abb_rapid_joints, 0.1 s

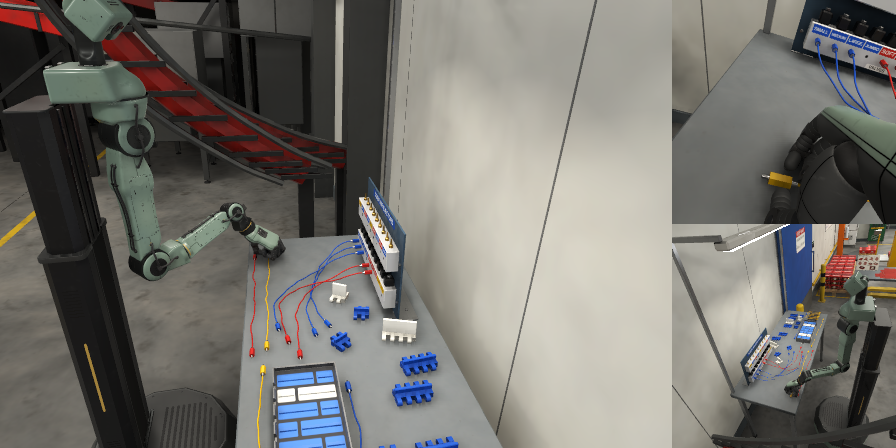R joints -40 -6 112 -19 -76 63, 457 266 0, 1 30 -95, 95 -29 -9, 12, tips 22 34 129, 23 79 130, 8 52 89, -13 48 80. Torso joints 720. Base. Camera 387 -1327 885, 19 88 -43, 98 -21 1
MoveAbsJ [-40.1,-6.3,112.3,-19.2,-75.8,62.8], vmax, fine, tool0;
g_MoveTo 12.5;
Set_thumb [22.1,34.0,128.8];
Set_index [23.2,78.9,130.1];
Set_middle [8.2,52.2,89.2];
Set_ring [-13.3,48.5,79.6];
Set_torso [719.7];
Set_base [0.0,0.0,0.0];

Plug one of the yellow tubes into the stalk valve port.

MoveAbsJ [-40.1,-6.3,112.4,-19.2,-75.7,62.8], vmax, fine, tool0;
g_MoveTo 10.6;
Set_thumb [22.1,36.0,128.8];
Set_index [23.2,76.9,130.1];
Set_middle [8.1,52.9,89.5];
Set_ring [-13.4,48.5,79.2];
Set_base [0.1,0.0,0.0];
